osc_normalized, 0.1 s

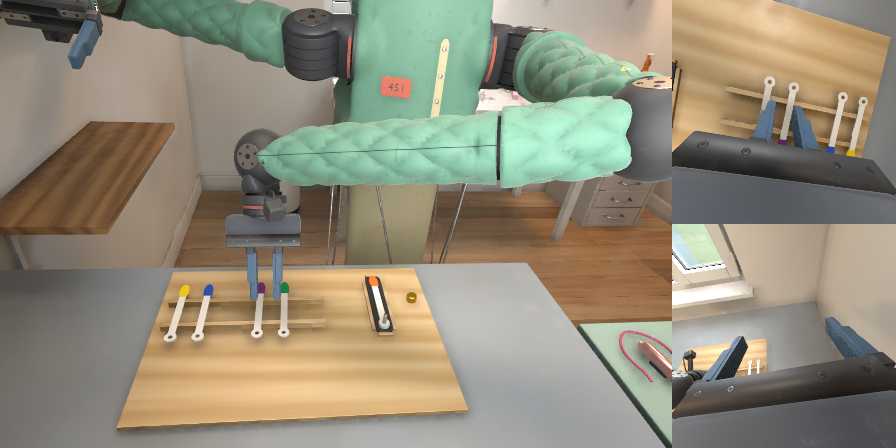R 586 -543 401, 89 12 -43, 19 -98 10, 110. L 619 -240 70, 45 9 -89, 18 -98 -1, 24. Camera 1120 -106 526, -84 -5 -54, -9 99 5

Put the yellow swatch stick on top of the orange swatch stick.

[0.002, -0.002, -0.002, 0.000, 0.000, 0.000, -1.00, 0.034, -0.139, 0.000, -0.003, -0.002, 0.004, 0.57]
